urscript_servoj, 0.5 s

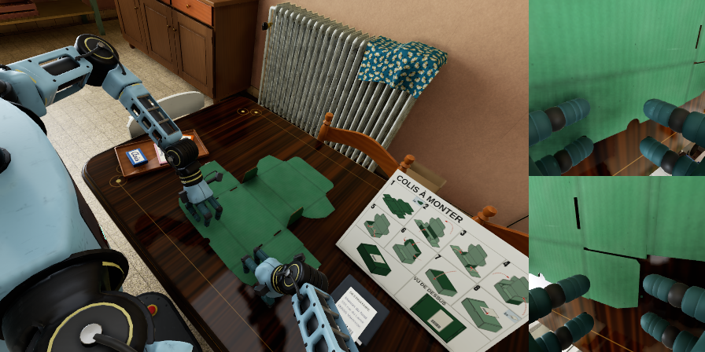R joints 79 69 -114 115 -78 38 -59, 373 -173 21, 0 54 -84, -1 -84 -54, 39, tips 19 -28 112, 19 28 112, -19 28 112, -19 -28 112. L joints 88 41 -124 113 -93 27 -24, 373 34 23, 0 -54 -84, 0 -84 54, 39, tips 19 28 112, 19 -28 112, -19 -28 112, -19 27 112. Torso joints 671. Base. Camera 125 -350 715, 53 44 -72, 73 -67 13
servoj([1.3704, 1.2005, -1.9892, 2.0009, -1.3625, 0.6673, -1.0317]) # right
rq_move(165) # right
set_thumb([0.019, -0.028, 0.112]) # right
set_index([0.019, 0.028, 0.112]) # right
set_middle([-0.019, 0.028, 0.112]) # right
set_ring([-0.019, -0.028, 0.112]) # right
servoj([1.5329, 0.7150, -2.1652, 1.9788, -1.6176, 0.4725, -0.4138]) # left
rq_move(165) # left
set_thumb([0.019, 0.028, 0.112]) # left
set_index([0.019, -0.028, 0.112]) # left
set_middle([-0.019, -0.028, 0.112]) # left
set_ring([-0.019, 0.027, 0.112]) # left
set_torso([0.671])
set_base([0.000, 0.000, 0.0000])

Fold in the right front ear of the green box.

servoj([1.3389, 1.1570, -1.9953, 1.9690, -1.3765, 0.6312, -1.0232]) # right
set_middle([-0.019, 0.028, 0.113]) # right
servoj([1.4914, 0.6912, -2.1693, 1.9339, -1.6281, 0.4490, -0.4274]) # left
rq_move(164) # left
set_ring([-0.019, 0.028, 0.112]) # left
set_base([0.000, 0.000, -0.0004])
